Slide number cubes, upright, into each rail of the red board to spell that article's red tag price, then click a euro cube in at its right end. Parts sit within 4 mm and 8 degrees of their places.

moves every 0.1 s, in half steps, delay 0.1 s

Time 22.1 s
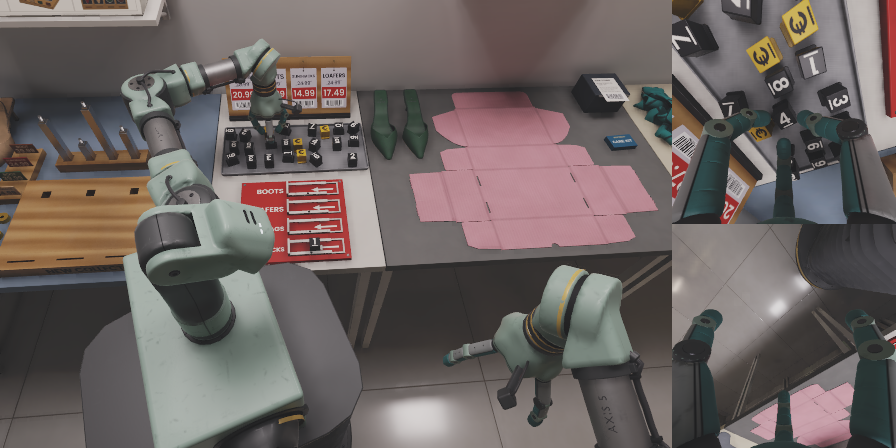C557 R572667294500600500461500592142t500418647i571541647m429541647e576630228 L461717472500600500516500401036t500526647i522487646m478487647e404656430

L497534498
hold
L498510496
L499500497500500500500
hold
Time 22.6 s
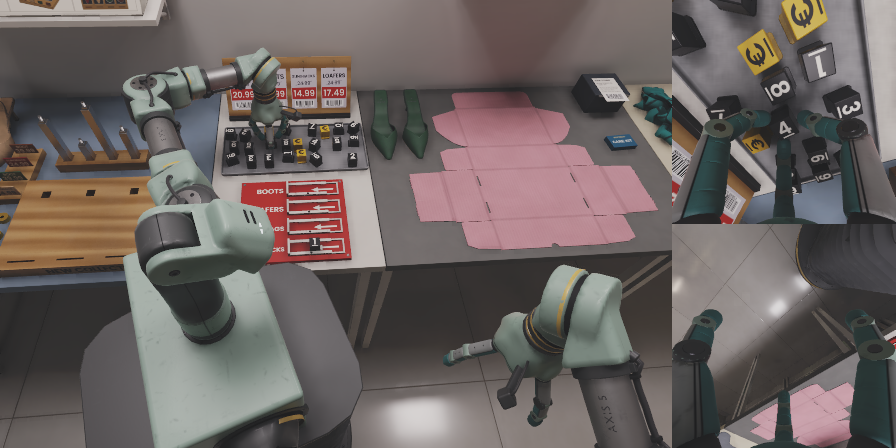C557 R572667294500600500461500592142t500418647i571541647m429541647e576630228 L461722472500600500516500401036t500526647i522487646m478487647e404656430

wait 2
Lt500495500i497502501m505503500
hold
Lt500495500i496502500m505503500
Lt500495500i498501500m501501500
Lt500499500i498501499m502501499
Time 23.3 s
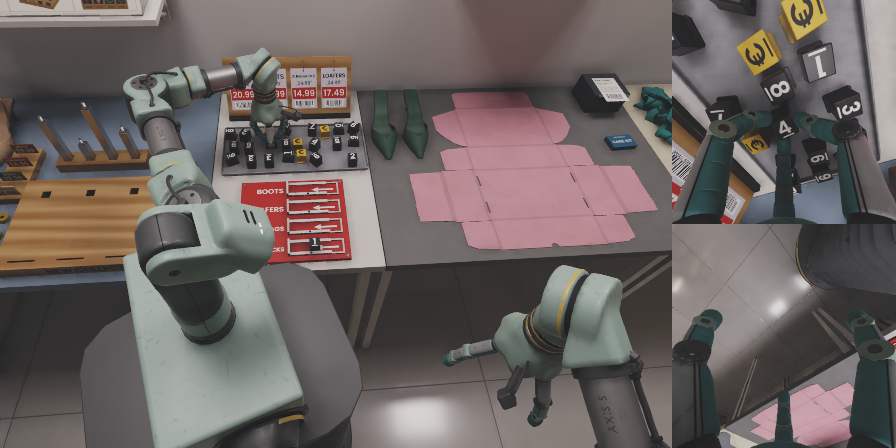C557 R572667294500600500461500592142t500418647i571541647m429541647e576630228 L461722472500600500516500401029t500521647i521488647m481489647e404656430

Lt500496498i494504497m507504497
Lt500494497i489506495m511506495
Li490506496
L499484497m509504496
L499458497
